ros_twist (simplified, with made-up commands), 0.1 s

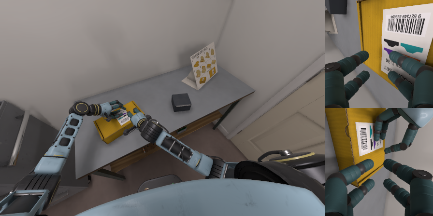R 471 70 150, 76 39 -52, 46 23 86, 14, tips 18 -15 131, 19 15 131, -19 15 131, -19 -15 131. L 571 153 99, 35 -67 -66, -29 59 -75, 30, tips 18 23 131, 19 -23 131, -19 -23 131, -19 23 131. Base. Head -12 53. Camera 119 -18 655, 59 -13 -80, -21 -98 0

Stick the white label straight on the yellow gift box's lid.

right_twist: {linear: {x: 0.000, y: 0.000, z: 0.000}, angular: {x: 0.00, y: 0.00, z: 0.00}}
right_gripper: {position: 0.014}
right_thumb: {thumb_x: 0.000, thumb_y: 0.000, thumb_z: 0.000}
right_index: {index_x: 0.000, index_y: 0.000, index_z: 0.000}
right_middle: {middle_x: 0.000, middle_y: 0.000, middle_z: 0.000}
right_ring: {ring_x: 0.000, ring_y: 0.000, ring_z: 0.000}
left_twist: {linear: {x: 0.000, y: 0.000, z: 0.000}, angular: {x: 0.00, y: 0.00, z: 0.00}}
left_gripper: {position: 0.062}
left_thumb: {thumb_x: 0.000, thumb_y: 0.000, thumb_z: 0.000}
left_index: {index_x: 0.000, index_y: 0.000, index_z: 0.000}
left_middle: {middle_x: 0.000, middle_y: 0.000, middle_z: 0.000}
left_ring: {ring_x: 0.000, ring_y: 0.000, ring_z: 0.000}
cmd_vel: {linear: {x: 0.000, y: 0.000}, angular: {z: 0.00}}
head: {pan: 0.00, tilt: 0.00}
